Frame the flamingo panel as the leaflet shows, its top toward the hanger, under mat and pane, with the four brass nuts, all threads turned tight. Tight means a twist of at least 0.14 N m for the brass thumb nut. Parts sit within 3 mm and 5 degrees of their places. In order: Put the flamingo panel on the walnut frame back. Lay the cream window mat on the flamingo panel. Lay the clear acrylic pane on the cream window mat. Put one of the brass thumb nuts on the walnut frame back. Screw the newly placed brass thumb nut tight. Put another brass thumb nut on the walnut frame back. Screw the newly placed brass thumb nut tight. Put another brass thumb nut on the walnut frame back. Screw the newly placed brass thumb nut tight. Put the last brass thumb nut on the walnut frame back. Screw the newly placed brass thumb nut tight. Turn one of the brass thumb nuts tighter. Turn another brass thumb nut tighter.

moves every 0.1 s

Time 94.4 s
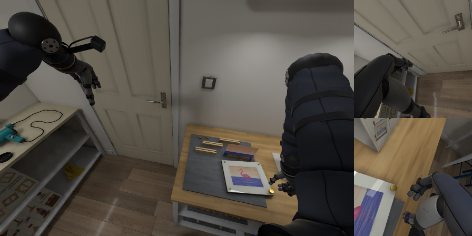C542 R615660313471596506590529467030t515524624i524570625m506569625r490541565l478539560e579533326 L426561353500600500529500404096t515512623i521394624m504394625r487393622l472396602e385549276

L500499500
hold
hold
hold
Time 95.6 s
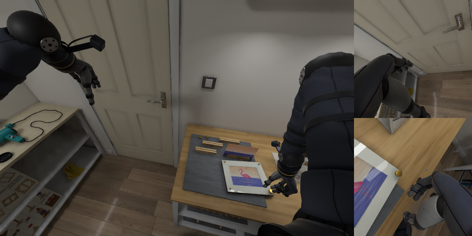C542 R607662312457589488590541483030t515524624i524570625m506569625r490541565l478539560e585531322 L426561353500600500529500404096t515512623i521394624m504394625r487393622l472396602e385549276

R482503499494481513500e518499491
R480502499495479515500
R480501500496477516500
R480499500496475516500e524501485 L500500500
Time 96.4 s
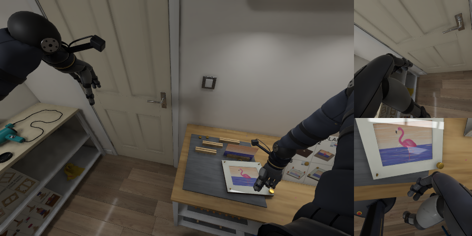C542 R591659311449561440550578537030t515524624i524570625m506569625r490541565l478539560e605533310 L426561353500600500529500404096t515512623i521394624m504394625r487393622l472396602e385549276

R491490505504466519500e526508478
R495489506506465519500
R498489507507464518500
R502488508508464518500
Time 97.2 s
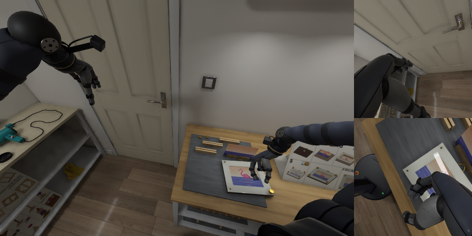C542 R596650317498565424452566558030t515524624i524570625m506569625r490541565l478539560e625544289 L426561353500600500529500404096t515512623i521394624m504394625r487393622l472396602e385549276

R519491508512466514500e515526474
R521492507512467513500e513524476
R522493506513468512500e509526477
R523495505512470511500e507526478
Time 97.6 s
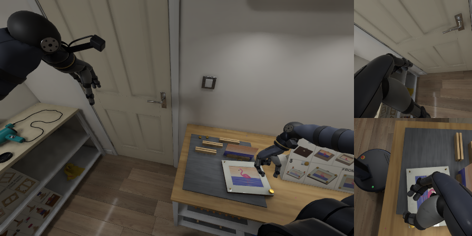C542 R606647321517580443417544536030t515524624i524570625m506569625r490541565l478539560e630557278 L426561353500600500529500404096t515512623i521394624m504394625r487393622l472396602e385550276

R522496504512472511500e505525480
R522497502511473510500e503525481
R521498499510474509500e501526483
R519500498510476509500e499527484
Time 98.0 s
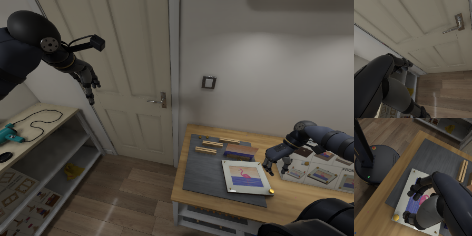C542 R615646323523591465404526506030t515524624i524570625m506569625r490541565l478539560e632568270 L426561353500600500529500404096t515512623i521394624m504394625r487393622l472396602e385549276

R517502497509478510500e498524486
R516503495509480509500e497523488
R513503495508481509500e496522490
R511504494507483508500e495521491
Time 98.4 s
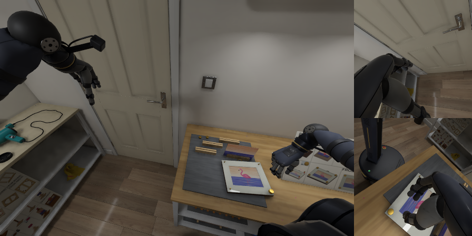C542 R622648322516597484403513480030t515524624i524570625m506569625r490541565l478539560e630579264 L426561354500600500529500404096t515512623i521394624m504394625r487393622l472396602e385549276

R509505493506485508500e495519493
R507505493506486508500e494518492
R506504493505488507500e494517493
R504504493504490506500e494516495
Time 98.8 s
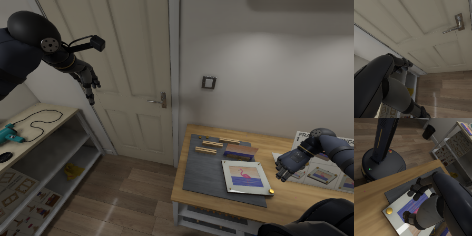C542 R624650319507600495408505462030t515524624i524570625m506569625r490541565l478539560e628587260 L426561354500600500529500404096t515512623i521394624m504394625r487393622l472396602e385549276

R503504494504492505500e495513496
R502504495503493505500e496509497
R501503497502495504500e497506498
R500502497502497502500
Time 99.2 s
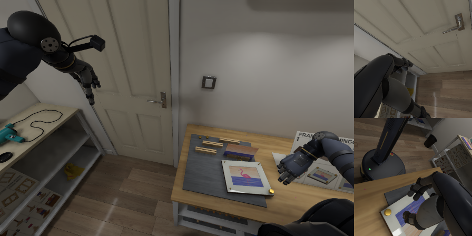C542 R625652317501600499411500454030t515524624i524570625m506569625r490541565l478539560e626591259 L426561353500600500529500404096t515512623i521394624m504394625r487393622l472396602e385549276

R500501498501498501500
hold
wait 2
R500501500 L500501500
R500506500e499508500 L500506500e500507500
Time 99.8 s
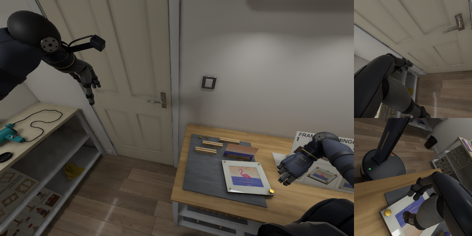C542 R625652317500600500412500453030t515524624i524570625m506569625r490541565l478539560e626591259 L426561354500600500529500404096t515512623i521394624m504394625r487393622l472396602e385549276

R500514500e499516500 L500514500e500515500
R500521500e499521500 L500521500e500521500
R500525500e499522501 L500526500e499523499
R500524500e499521500 L500524500e499522499
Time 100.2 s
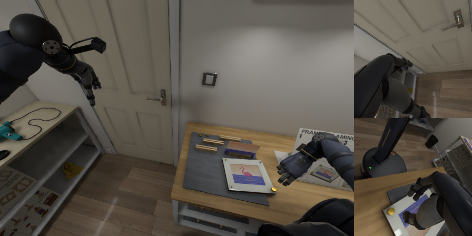C542 R625653317500600500412500452030t515524624i524570625m506569625r490541565l478539560e625592259 L426563353500600500529500404096t515512623i521394624m504394625r487393622l472396602e385550276

R500520500e500520500 L499520500e500520500
R500519500e500520500 L499519499e500520500
R500519500e500520500 L500519499e500520500
R500520500e500520500 L500519500e500520500
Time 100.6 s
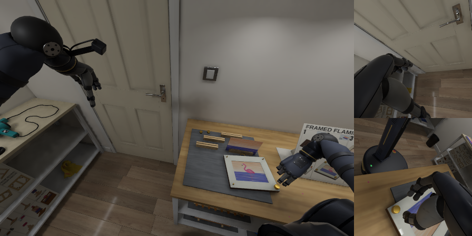C542 R625654317500600500412500453030t515524624i524570625m506569625r490541565l478539560e625593259 L426563353500600500529500404096t515512623i521394624m504394625r487393622l472396602e385551276

R500519500e500520499 L500519500e500519500
R500519500e500520499 L500519500e500520500
R500518500e501519499 L500518500e501519500
R500513499e501517499 L500513500e501516501
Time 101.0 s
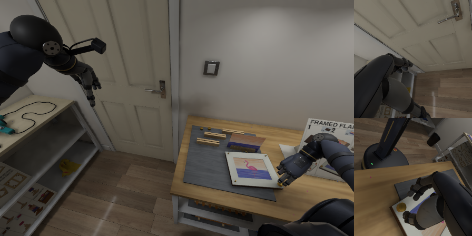C542 R625653317500600500412500453030t515524624i524570625m506569625r490541565l478539560e626592259 L426562353500600500529500404096t515512623i521394624m504394625r487393622l472396602e385550276

R500505500
hold
hold
hold
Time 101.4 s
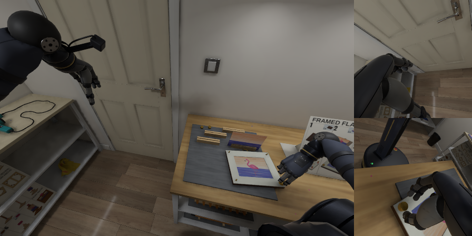C542 R625652317500600500412500453030t515524624i524570625m506569625r490541565l478539560e626592259 L426561354500600500529500404096t515512623i521394624m504394625r487393622l472396602e386550276

hold
R500506499
R500511499e502498501
R500513499e503496502
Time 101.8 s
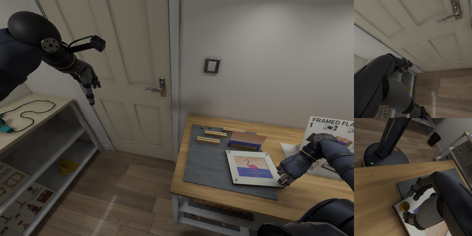C542 R625654317500600500412500453030t515524624i524570625m506569625r490541565l478539560e626592259 L426561354500600500529500404096t515512623i521394624m504394625r487393622l472396602e386550276

R501512500e501497503 L500500500
R500511500e499500503
R500510500
hold
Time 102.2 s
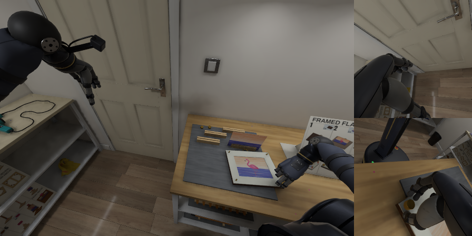C542 R625659317500600500412500453030t515524624i524570625m506569625r490541565l478539560e626591260 L426561354500600500529500404096t515512623i521394624m504394625r487393622l472396602e386550276

hold
hold
Rt500503500i500496500m500496500
R500501500t500504500i500495500m500495500
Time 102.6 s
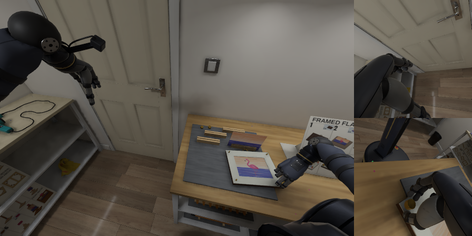C542 R625660317500600500412500453027t515526624i524568625m506567625r490541565l478539560e626592260 L426561354500600500529500404096t515512623i521394624m504394625r487393622l472396602e386550276

Rt500504500i500495500m500495500
Rt500504500i500495500m500495500
R500500499500501500500t500504500i500495500m500495500
Rt500504500i500495500m500499500
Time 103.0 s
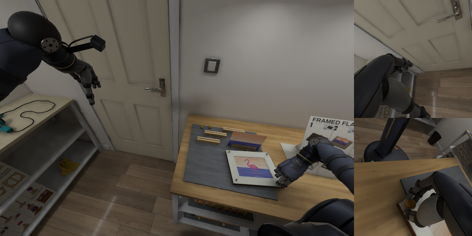C542 R625660317500600500412500453017t515530624i524562626m506562626r490541565l478539560e626592260 L426561354500600500529500404096t515512623i521394624m504394625r487393622l472396602e386550276

R500500500500502500500t500504500i500494500m500501500
R501500500500505500500t500501499i500498499m500498499
R501500500500512500500t500506498i499497498m500494498r500500499l501500499
R500501500501521500500t501509497i498496498m500492497r500500497l501500497
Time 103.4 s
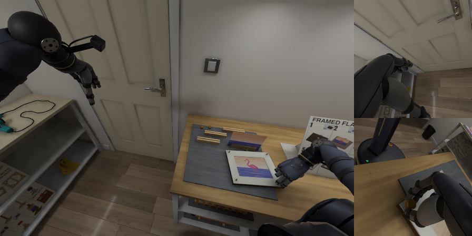C542 R625660317500600500406500465015t515531624i524560625m507562625r490541565l479539559e625593258 L426561354500600500529500404096t515512623i521394624m504394625r487393622l472396602e386550276

R500500501501535500500
R500500500500548500500m499494498r500500497l501500497
R500500500500554500500i499495498r500500497l501500497
R500500500500554500500
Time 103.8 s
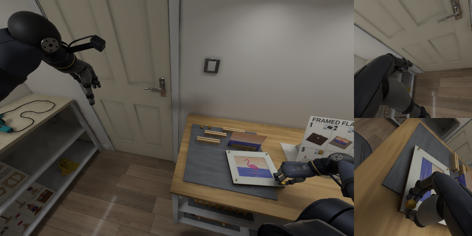C542 R625660317500600500406500535014t515532624i524560625m506561625r491541561l480539555e621600243 L426561354500600500529500404096t515512623i521394624m504394625r487393622l472396602e385550276

R500500500500554500500t501510498r499500497l500500498e480516453
R500500500500555499500t500508498i499496499m500495498l500500498
R500500500500555499500t500509498i499495499r500501497l500500498
R500500500500554500500t500510497m500494498r500501498l500501498e469518467
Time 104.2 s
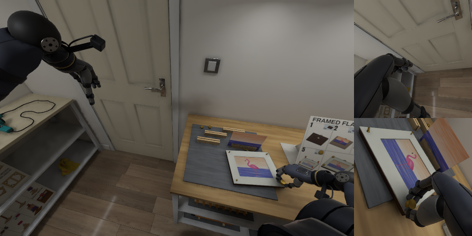C542 R625660317501600499461501592014t515532624i524560625m506561625r490541558l479539553e612606224 L426561354500600500529500404096t515512623i521394624m504394625r487393622l472396602e386550276

R500500500501554500500t501512496i499493498m500493497
R500500500501555500500r500501499l500501499e456532488
R500500500500555500500l500501499
R500500500500555500500r500501499
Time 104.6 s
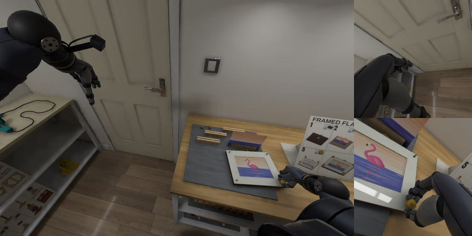C542 R625660317500600500540500592013t515532624i524560625m506561625r490542556l478541551e593619219 L426561354500600500529500404096t515512623i521394624m504394625r487393622l472396602e386550276

R500500500499555500500r499501499l500501499e452536528
R500500500499555500500e472523531
R500500500499555500500e490513533
R500499500499551499500e490512539
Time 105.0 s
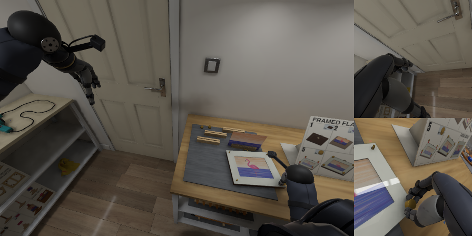C542 R625660317500600501594500534013t515532624i524560625m506561625r490543556l478542551e580630230 L426561354500600500529500404096t515512623i521394624m504394625r487393622l472396602e386550276

R500499500499532499500 L500500499
R500499500499512500500
Rt501510497i499495498m500494498r500501500
Rt501508498i499496499m500495498
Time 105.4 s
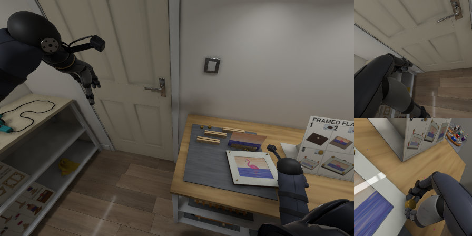C542 R625660317500600501599500515013t515532624i524560625m506561625r490543556l478542551e577633238 L426561353500600500529500404096t515512623i521394624m504394625r487393622l472396602e385550276

hold
hold
hold
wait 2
R500499499500498500500t500504499i499498499m500497499
